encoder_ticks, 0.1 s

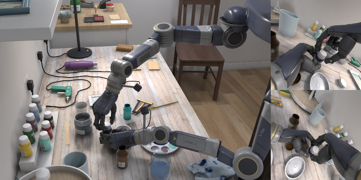R joints 13 85 -98 52 95 -43 -6, 659 -6 76, 0 0 -100, 72 69 0, 36, tips 15 21 124, 24 72 125, 6 72 125, -10 41 62, -21 39 58. L joints 22 31 -60 71 -9 -20 111, 657 -2 35, 46 -79 -41, -87 -49 -3, 29, tips 15 -25 124, 24 -69 125, 7 -69 125, -11 -43 56, -22 -42 51. Torso joints 499. Camera 693 847 768, -14 -84 -53, -99 16 2
2197,3016,928,2641,3126,1554,1977,36,15,21,124,24,72,125,6,72,125,-10,41,62,-21,39,58,2298,2404,1370,2853,1946,1823,3313,29,15,-25,124,24,-69,125,7,-69,125,-11,-43,56,-22,-42,51,499

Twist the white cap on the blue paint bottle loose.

2181,3065,838,2706,2978,1576,2354,37,15,21,124,24,72,125,6,72,125,-10,41,63,-21,39,60,2298,2404,1370,2853,1946,1823,3313,14,19,-55,114,22,-54,120,6,-56,121,-11,-44,55,-21,-41,51,499
